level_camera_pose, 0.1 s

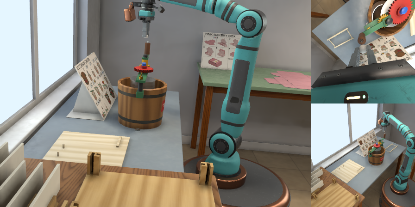R -34 230 1846, 0 100 -4, -32 -4 -95, 21. Base. Camera 645, 2 31 95, 100 -8 0
R491558711500600496468496405021 B500500500

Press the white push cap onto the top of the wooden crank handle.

R491558711500600496468496405000
